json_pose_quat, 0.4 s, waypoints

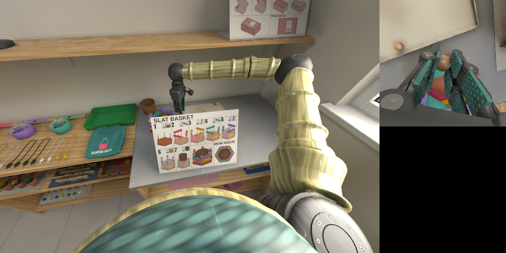R 730 -181 152, 0 0 -100, -70 71 0, 17. Base. Head -20 47. Camera 125 -29 656, 64 -23 -73, -34 -94 0
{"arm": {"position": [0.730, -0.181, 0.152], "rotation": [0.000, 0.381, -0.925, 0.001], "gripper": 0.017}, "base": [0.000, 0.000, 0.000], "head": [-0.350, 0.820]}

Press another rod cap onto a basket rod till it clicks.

{"arm": {"position": [0.699, -0.070, 0.157], "rotation": [0.001, 0.381, -0.925, 0.000], "gripper": 0.000}}
